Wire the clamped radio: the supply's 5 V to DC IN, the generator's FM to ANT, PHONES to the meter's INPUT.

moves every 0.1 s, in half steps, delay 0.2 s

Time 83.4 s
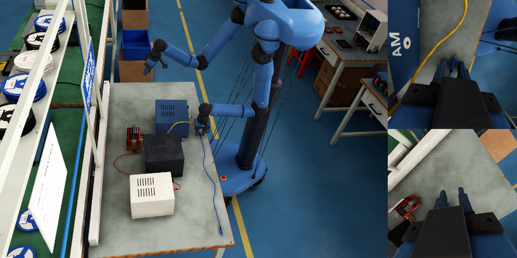C543 R449772657463592513534500594031e534757678 L539836595498599513599500514030e620774596

hold
hold
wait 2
L500472500
L499442502499498502500
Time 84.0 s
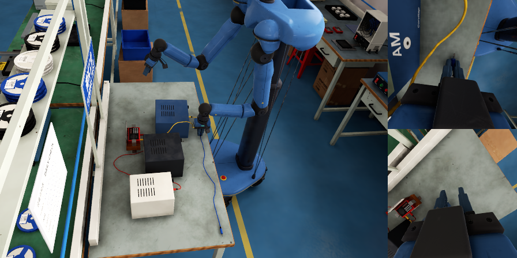C543 R449772657463592513534500594031e534757678 L539836595498599513599500514008e620774596

L493418505496492507500
L484400510493486514500
L475386509493480519500
L467382507493474521500
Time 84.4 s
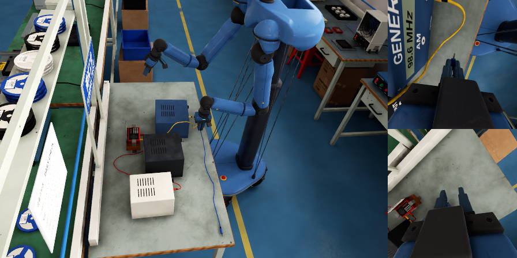C543 R448772657463592513534500594031e534757678 L538822595493599511598505519008e621774595

L456382506497468523500
L444384503500464525500
L429396494502458526500
L414412487505452525500
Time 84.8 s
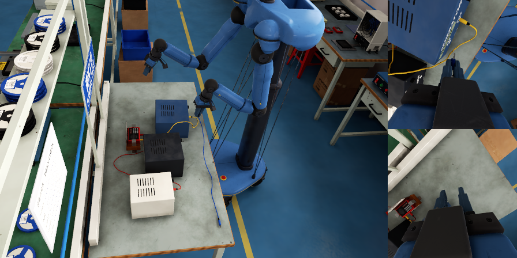C543 R449772657463592513534500594031e534757678 L529795597475597503589522539008e617775593

L398438479508448520500
L387464470510446512500
L383488464512448502500
L385508460515450497500
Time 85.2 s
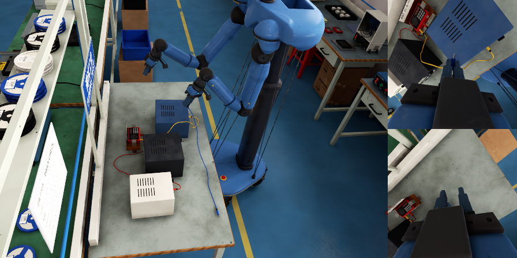C543 R449772657463592513534500594031e534758678 L509779593460591495564532569008e598776594

L390526460515454492500
L395540459514458490500
L402554458515460490500
L410566460514460490500
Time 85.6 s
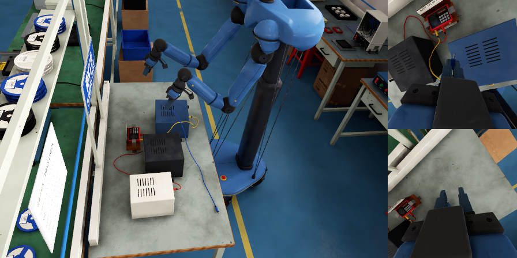C543 R448772657463592513534500594031e534758678 L484782585467594491535521591008e573772593

L420580463514460487500
L433590469515462488500
L456592484515466490500
L481588497512470490500
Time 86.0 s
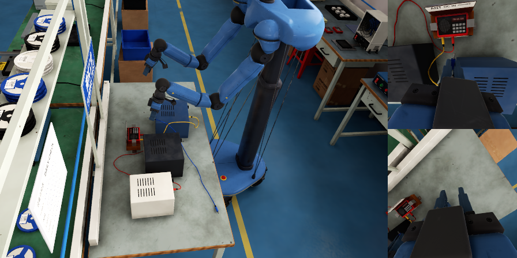C543 R449772657463592513534500594031e534758678 L464797576479598493506509599008e555763589

L500574504508478493500
L510556507506486497500
L509536505
L504518502500498500500
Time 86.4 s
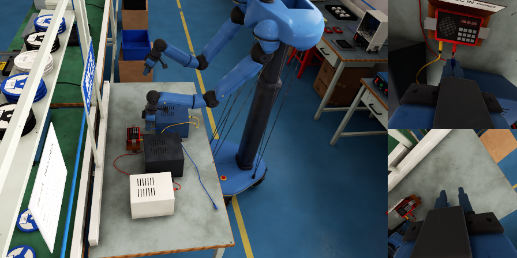C543 R448772657463592513534500594031e534758678 L460815575487599497486501599008e548758587

hold
L500502500
hold
hold
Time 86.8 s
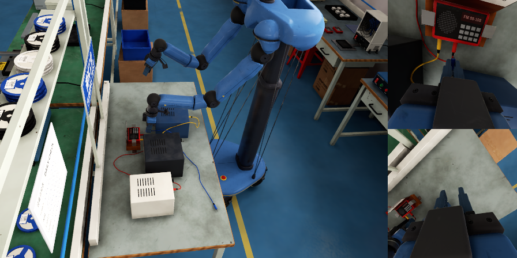C543 R449772657463592513534500594031e534757678 L461818576487599498484500599008e548759587

hold
hold
hold
L499502502
L496508512
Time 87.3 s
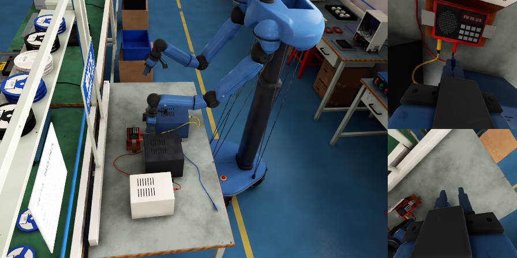C543 R449772657463592513534500594031e534757678 L461819576487599498484500599008e548759587

L491514522
L488520528
L487522529
L488520528
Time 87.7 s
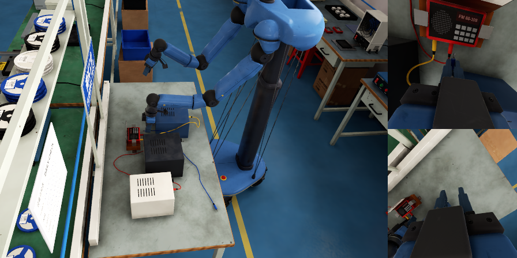C543 R449772657463592513534500594031e534757678 L459821579487599498484500599008e547758588

L491516522
L493512517
L494506511
L494502503
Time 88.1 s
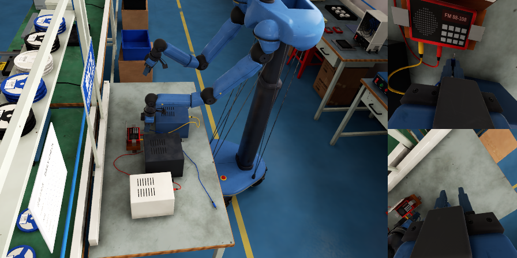C543 R448772657463592513534500594031e534757678 L457825584487599497484501599008e544756590

L491500500
L491500500
L492500498
L490500497
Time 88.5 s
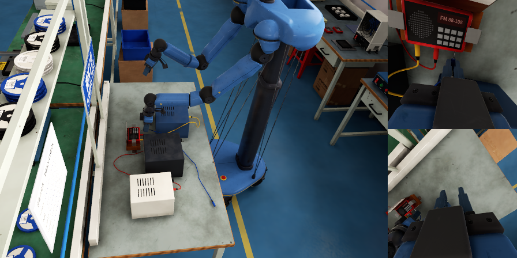C543 R449772657463592513534500594031e534757678 L455826585487599498484500599008e542754591

L489498499
L494498499
hold
hold
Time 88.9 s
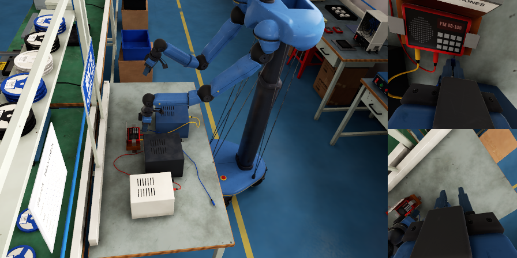C543 R449772657463592513534500594031e534757678 L454826585487599498484500599008e540752590

L491498500
L486498497
L483498498
L483498498
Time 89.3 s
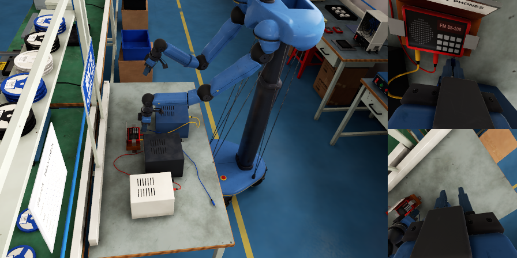C543 R449772657463592513534500594031e534757678 L453826584487599498484500599008e539751590

L479498496
L478500495501500503500
L481500497
hold
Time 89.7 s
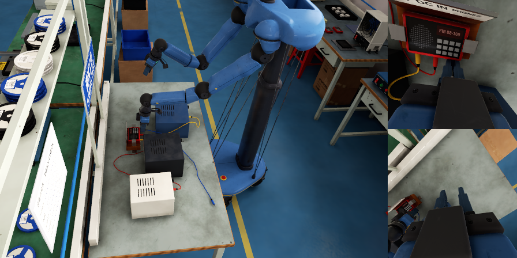C543 R449772657463592513534500594031e534757678 L451826584489599498484500599008e535747590

hold
hold
L488500498
L494500499
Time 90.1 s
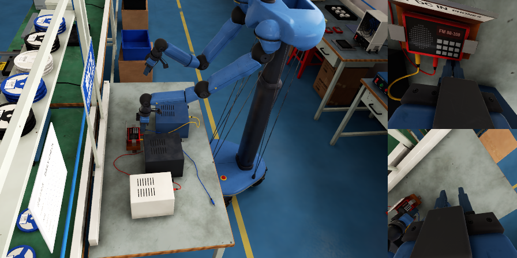C543 R449771657463592513534500594031e534757678 L451826584489599498484500599008e534746590

L500498500
L506498501
hold
hold
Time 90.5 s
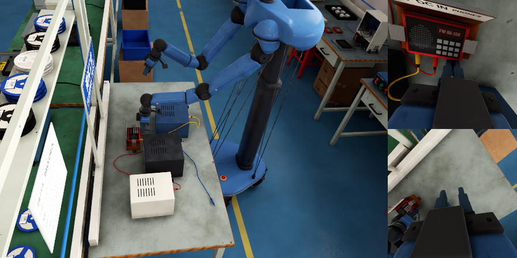C543 R448772657463592513534500594031e534758678 L451826584488599498484500599008e536749590

hold
hold
L504498502500500500522
hold
L502498501
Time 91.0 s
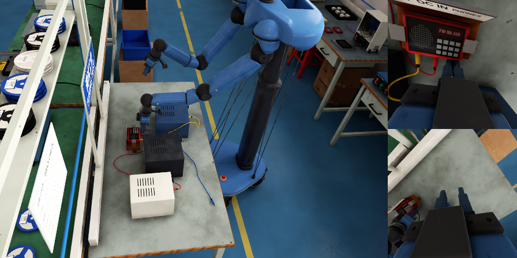C543 R448772657463592513534500594031e534757678 L451826584487599498484500599008e537750590

hold
hold
L498500499
L498500499
